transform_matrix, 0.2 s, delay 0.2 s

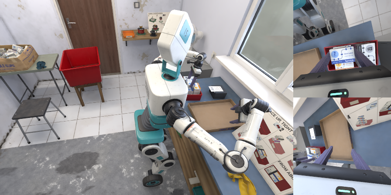R 466 -177 225, 15 48 -86, -34 -80 -50, 78. L 377 303 141, -16 2 -99, 13 99 0, 93. Base. Camera -185 -707 955, 12 72 -68, 99 -15 1
right matrix: 0.929 -0.336 0.152 0.466 -0.367 -0.796 0.481 -0.177 -0.041 -0.503 -0.863 0.225; gripper: 0.078
left matrix: -0.979 0.131 -0.155 0.377 0.129 0.991 0.021 0.303 0.157 0.001 -0.988 0.141; gripper: 0.093
base: 0.000 0.000 0.000

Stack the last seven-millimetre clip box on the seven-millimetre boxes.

left matrix: -0.978 0.140 -0.156 0.376 0.138 0.990 0.022 0.303 0.157 0.000 -0.988 0.118; gripper: 0.083
